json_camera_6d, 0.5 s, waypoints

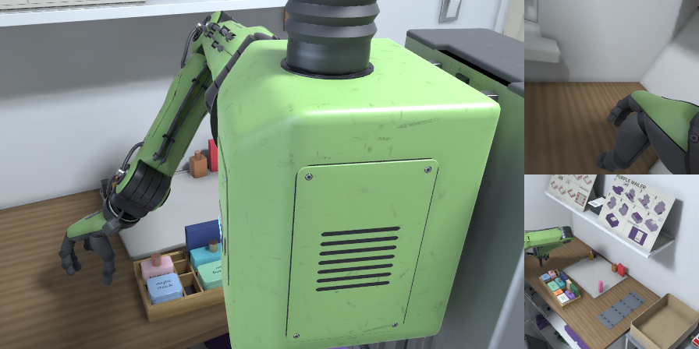R -312 177 869, -9 91 40, -93 -23 30, 58, tips 15 11 125, 24 84 126, 7 84 126, -10 40 66. Base. Camera 662, 2 -88 -48
{"arm": {"position": [-0.312, 0.177, 0.869], "rotation": [-0.363, 0.342, -0.867, -0.927, -0.226, 0.299], "gripper": 0.058, "thumb": [0.015, 0.011, 0.125], "index": [0.024, 0.084, 0.126], "middle": [0.007, 0.084, 0.126], "ring": [-0.010, 0.040, 0.066]}, "base": [0.000, 0.000, 0.000]}

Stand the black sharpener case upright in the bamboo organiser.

{"arm": {"position": [-0.385, 0.117, 1.029], "rotation": [-0.022, 0.593, -0.805, -0.996, -0.087, -0.036], "gripper": 0.067, "thumb": [0.015, 0.006, 0.125], "index": [0.024, 0.088, 0.125], "middle": [0.007, 0.088, 0.126], "ring": [-0.010, 0.041, 0.066]}, "base": [0.000, 0.000, 0.000]}
